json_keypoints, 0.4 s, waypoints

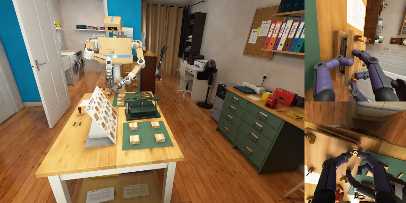R 287 -114 883, 0 0 -100, -6 100 0, 11, tips 0 -14 146, 0 14 147. L 364 -125 871, 8 -90 -43, 3 -43 90, 0, tips 0 0 146, 0 -11 108. Base. Camera 1986 -213 1464, -85 32 -41, 33 94 5
{"right": {"points": [287.6, -114.1, 1003.0, 288.1, -129.7, 883.0, 286.3, -98.5, 883.0], "thumb": [0.0, -14.1, 146.0], "index": [0.0, 13.8, 146.8]}, "left": {"points": [354.3, -17.0, 922.0, 364.4, -129.2, 879.5, 363.8, -120.7, 861.5], "thumb": [0.0, -0.1, 145.9], "index": [0.0, -10.7, 108.2]}, "base": [0.0, 0.0, 0.000]}

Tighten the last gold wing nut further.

{"right": {"points": [287.7, -114.3, 1003.8, 286.9, -124.2, 883.8, 287.5, -104.2, 883.8], "thumb": [0.0, -6.0, 143.0], "index": [0.0, 5.0, 143.7]}, "left": {"points": [352.7, -14.6, 914.1, 362.6, -125.8, 869.0, 361.9, -116.8, 851.2], "thumb": [0.0, -18.4, 134.1], "index": [0.0, -11.1, 108.9]}}
